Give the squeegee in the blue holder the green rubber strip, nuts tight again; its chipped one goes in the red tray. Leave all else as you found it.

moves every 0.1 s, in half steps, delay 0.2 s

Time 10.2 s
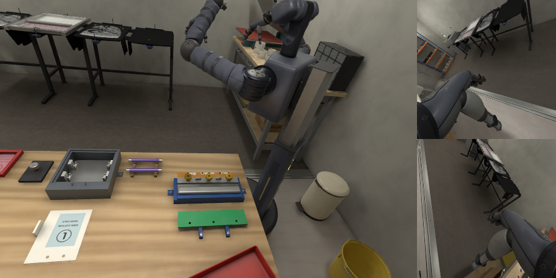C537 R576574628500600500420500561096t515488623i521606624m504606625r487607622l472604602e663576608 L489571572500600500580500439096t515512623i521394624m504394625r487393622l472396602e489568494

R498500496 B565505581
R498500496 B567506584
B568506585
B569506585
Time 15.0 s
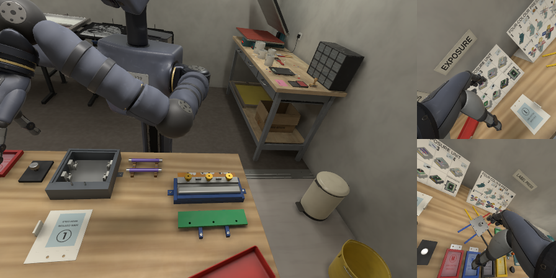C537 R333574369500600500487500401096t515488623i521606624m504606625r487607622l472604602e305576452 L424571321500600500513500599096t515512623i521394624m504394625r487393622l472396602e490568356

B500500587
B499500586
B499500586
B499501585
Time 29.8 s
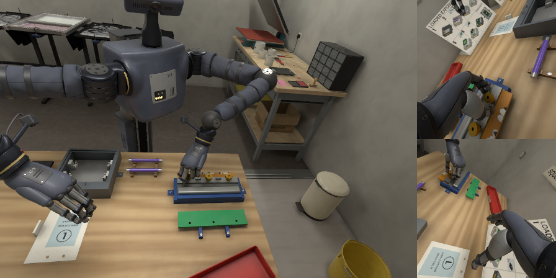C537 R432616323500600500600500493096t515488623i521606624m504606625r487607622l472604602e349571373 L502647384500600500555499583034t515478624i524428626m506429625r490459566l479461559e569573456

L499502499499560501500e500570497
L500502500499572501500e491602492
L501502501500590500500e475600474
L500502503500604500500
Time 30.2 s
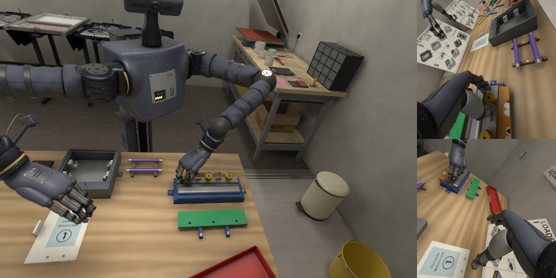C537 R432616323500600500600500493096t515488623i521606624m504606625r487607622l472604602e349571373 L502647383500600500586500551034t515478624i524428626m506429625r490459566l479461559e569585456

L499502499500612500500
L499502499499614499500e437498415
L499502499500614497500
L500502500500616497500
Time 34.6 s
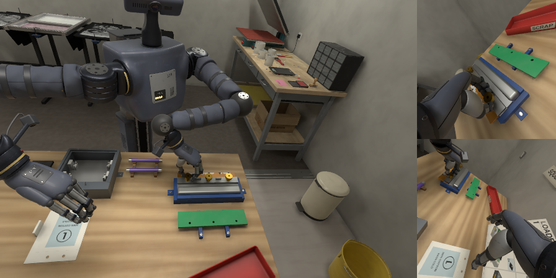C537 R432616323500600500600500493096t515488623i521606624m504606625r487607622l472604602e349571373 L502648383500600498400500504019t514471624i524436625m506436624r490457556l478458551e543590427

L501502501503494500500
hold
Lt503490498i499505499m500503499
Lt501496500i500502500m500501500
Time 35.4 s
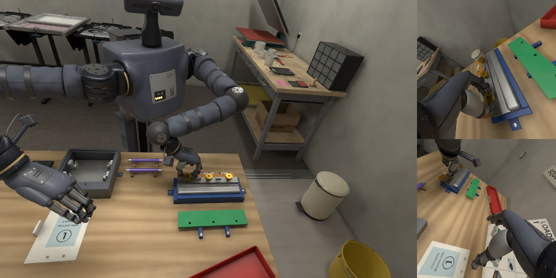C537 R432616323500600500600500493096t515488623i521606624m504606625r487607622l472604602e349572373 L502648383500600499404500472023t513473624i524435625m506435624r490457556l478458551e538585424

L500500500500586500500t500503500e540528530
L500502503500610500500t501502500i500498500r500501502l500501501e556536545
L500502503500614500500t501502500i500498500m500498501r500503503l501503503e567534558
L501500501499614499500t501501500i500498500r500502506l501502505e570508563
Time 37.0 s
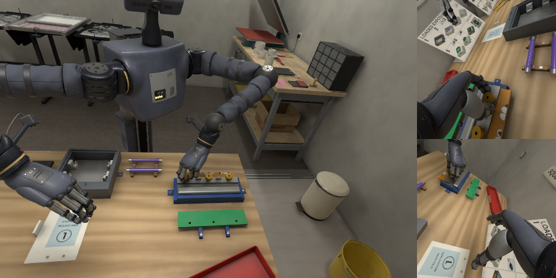C537 R432616323500600500600500493096t515488623i521606624m504606625r487607622l472604602e349571373 L502647384501600500564500577033t515478624i524429625m507429625r490460566l479461559e569572457

L501504501500570500500e490598490
L500502500500588500500e474586470
L499502501500602500500
L497502500500610500500
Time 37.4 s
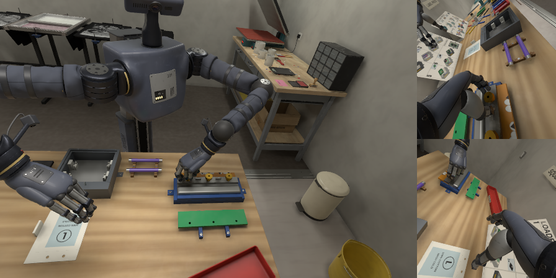C537 R433615323500600500600500493096t515488623i521606624m504606625r487607622l472604602e349571373 L503647383500600500595500530033t515478624i524429625m507429625r490460566l479461559e567590454

L499502499500614500500e437502415
L499502499500616500500
L500500500500616497500
L500500500500614497500e423478427
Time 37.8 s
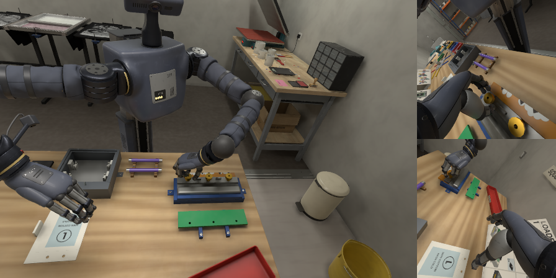C537 R432616323500600500600500493096t515488623i521606624m504606625r487607622l472604602e349571373 L502647383499600500592501460033t515478624i524429625m507429625r490460566l479461559e559594443

L503502500500614497500
L503502500498616496500e436472451
L503502500498616496500
L503502500498616496500e460470473
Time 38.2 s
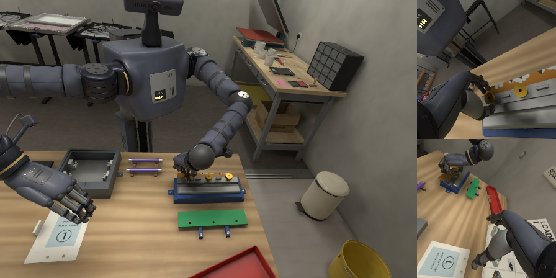C537 R432616323500600500600500493096t515488623i521606624m504606625r487607622l472604602e349571373 L502647383499600500522500402033t515478624i524429625m507429625r490460566l479461559e540589426

L500502500500598497500t500494500i500505500m500507500
L500504500500556497500t500488500i500511500m500512500
Lt500492500i500508500m500508500
L503504500t500497499i499498500m500498499r500500499
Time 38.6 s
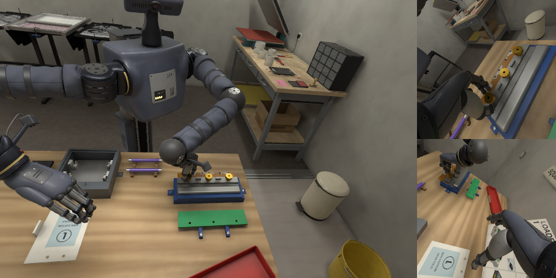C537 R432616323500600500600500493096t515488623i521606624m504606625r487607622l472604602e349571373 L502647383500600500458500409024t515474625i524434625m507435625r490460566l479461559e534585422

L503504500500480500500t501493497i499498499m499499498r500500497l500500498
L503504500499438501500t502488496i499502499m499502498e511514505
L503502500499402501500r500500497l501500497
L503502503500386500500t502488497i499506498m500506498r500500497
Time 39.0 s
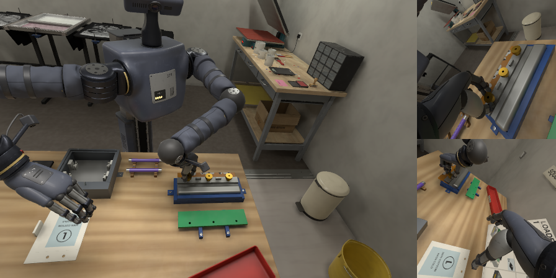C537 R432616323500600500600500493096t515488623i521606624m504606625r487607622l472604602e349572373 L502648383500600500474500403021t514471624i523434625m506435624r490460564l479461558e535586422

L503502503500384500500r500500497l501499498e552522535
L503502503500384500500m500505499r500500497l500500498
L501500501499382501500i500505499r500500497l500500498
L501502501500382503500t503488497l500500498e577520573
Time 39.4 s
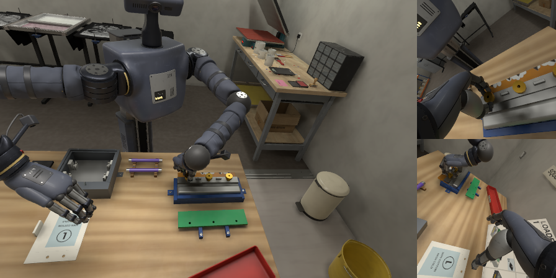C537 R432616323500600500600500493096t515488623i521606624m504606625r487607622l472604602e349571373 L502648383501600500553499415020t513471623i523435624m506436624r490460560l479460555e545591429

L501502501500382503500r500499498l500499498
L500502503499384501500e572504584
L500502503499386501500
L500502503500394503500r499499499l500499499e553484575
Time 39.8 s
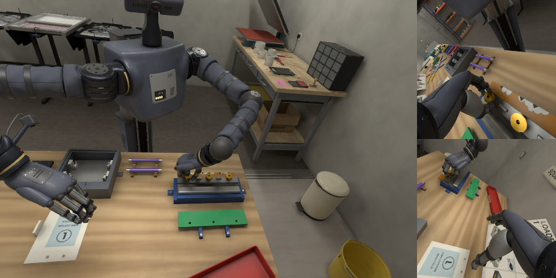C537 R433616323500600500600500493096t515488623i521606624m504606625r487607622l472604602e349571373 L502648383501600500599499483020t514471624i524435625m506436624r490459558l479460553e561594445

L499502501500400503500e541456555
L499502501499410501500
L499502501499420501500r500499499l500499499
L497502503500428503500e512488522
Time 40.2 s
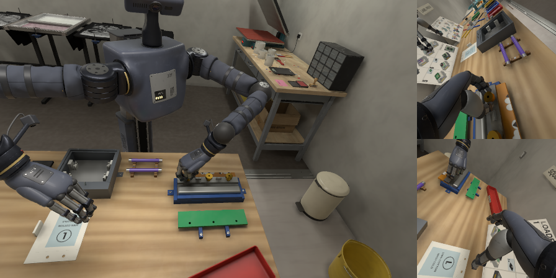C537 R433616323500600500600500493096t515488623i521606624m504606625r487607622l472604602e349571373 L503648383501600500589499546020t514471624i524435625m506436624r490459557l478459552e568589455

L496502502501426501500e505538518
L496502502500420500500e499562513
L497502500499412499500
L499502499499404499500
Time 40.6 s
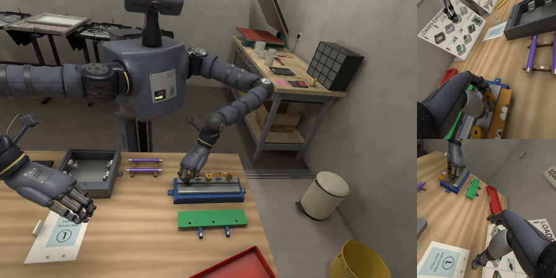C537 R433616323500600500600500493096t515488623i521606624m504606625r487607622l472604602e349571373 L502648384500600501545499589020t514471624i524435625m506436625r490458556l478458551e571590461

L499502499499394501500
L497502497499388501500e449546435
L498502496500386500500
L500502497501384499500e427526414
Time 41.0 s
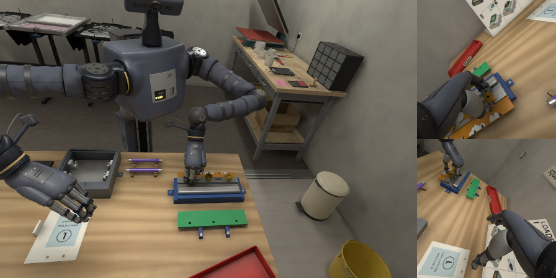C537 R433616323500600500600500493096t515488623i521606624m504606625r487607622l472604602e349571373 L502648384499600500473500596020t514471624i524435625m506436625r490458556l478458551e564600453

L499502499501384499500e423504413
L499502499501390499500e431462416
L500502497501396499500e438420420
L501502499503394497500e443402429
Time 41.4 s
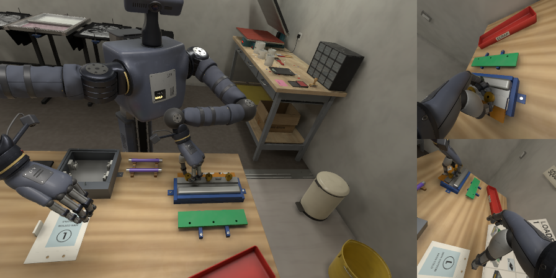C537 R432616323500600500600500493096t515488623i521606624m504606625r487607622l472604602e349571373 L502648384499600499411499546020t513471624i524435625m506436625r490458556l478458551e550601436

L501502499501388499500e439422442
L501502499501414499500e458452466
L503502500503458500500
L503502500501488501500
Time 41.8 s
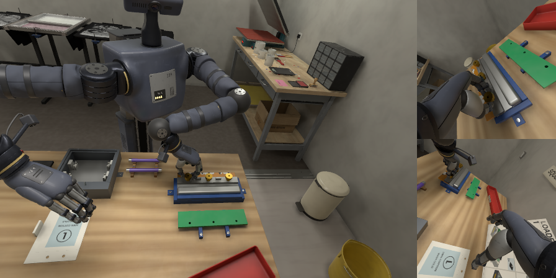C537 R432616323500600500600500493096t515488623i521606624m504606625r487607622l472604602e349572373 L502648383500600499403500477020t513471624i524435625m506436625r490458556l478458551e539585424

hold
L503502500i499505499m500505498r500499500
Lt502494499i499502500m500502499
Lt500501500i500499500m500499500r500501500
L503502500500502500500t500502500i500498500m500498500r500501500
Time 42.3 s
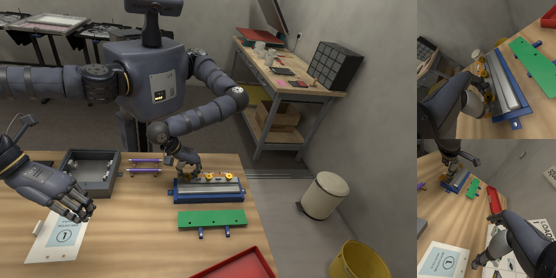C537 R432616323500600500600500493096t515488623i521606624m504606625r487607622l472604602e349572373 L502648383500600499404500472020t513471624i523435625m506436624r490457556l478458551e538585424

L503500500t500502500i500497500m500497500
L503500500503528500500t500503500i500496500m500496500e512506508
L500500500503572500500i500498500e535520524
L499502501500602500500m500498500e551536540
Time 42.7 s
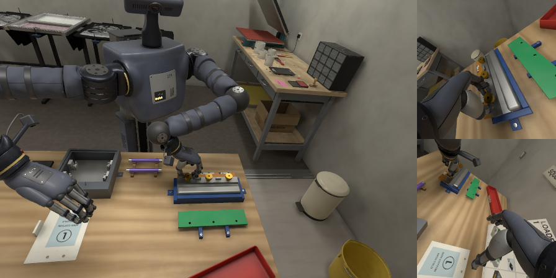C537 R432616323500600500600500493096t515488623i521606624m504606625r487607622l472604602e349572373 L502647383500600499403500474026t513474624i523433625m506434624r490458556l478458551e539585424

L500502503499610501500t501502500i500499500m500498500r500501502l500501501e562540553
L501500501500612500500i500498500m500498500r500501506l501502505e571516562
L501500501499612499500t502502500r500501506l500501504
L500500500499612499500m500499501l501502504e573480574
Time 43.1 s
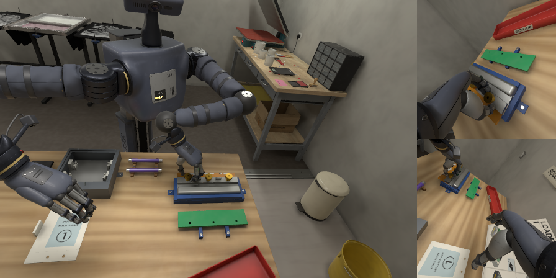C537 R433616323500600500600500493096t515488623i521606624m504606625r487607622l472604602e349571373 L502647383500600500416500554031t514477624i524430625m506430625r490459559l478459553e552591435

L500500500500610500500m500499501r500500502l501502503
L501502501501610501500r500500502l501501503e560468579
L501502501501612501500r500500502
L500502500499602501500r500500502e533450550
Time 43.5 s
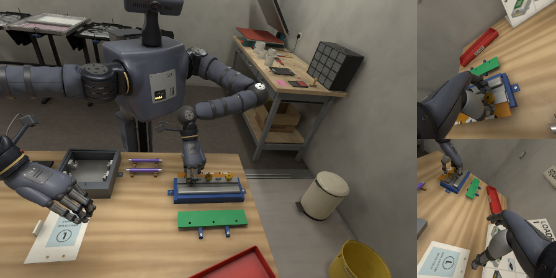C537 R432616323500600500600500493096t515488623i521606624m504606625r487607622l472604602e349571373 L502647383501600500471500596034t515478624i524429625m506429625r490460563l479461557e563588446

L501502499499586501500r500500502l500500502
L501500499501576501500l500500501
L501500499501568501500
L503500497500562503500
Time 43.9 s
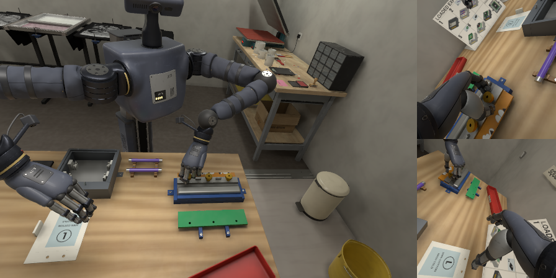C537 R432616323500600500600500493096t515488623i521606624m504606625r487607622l472604602e349572373 L502647384501600500546499589034t515478624i524429625m506429626r490460566l479461559e570575457

L503500497499560501500e500526497
L500500497500562500500e504576504
Re500500500 L500502500500572500500e493606493
L501504501500584500500e480594478
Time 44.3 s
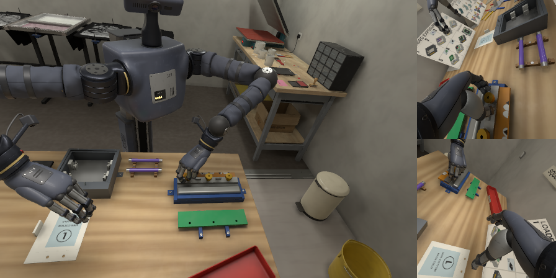C537 R432616323500600500600500493096t515488623i521606624m504606625r487607622l472604602e349571373 L502647383501600500580499560034t515478624i524429625m506429626r490460566l479461559e570579456

L500502500500596500500
L499500499500604500500
L499502499500610500500
L500502500499612499500e434494418
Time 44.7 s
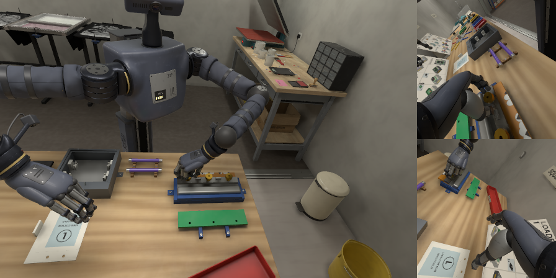C537 R433616323500600500600500493096t515488623i521606624m504606625r487607622l472604602e349572373 L502647383500600500600500497034t515478624i524429625m506429626r490460566l479461559e563593448

L500502500499592499500t500494501i500506501m500508500
L501502501500552497500t500489501i500511501m500512500
L501504501t500489500i500510500m500506500
Lt500500499m500505499
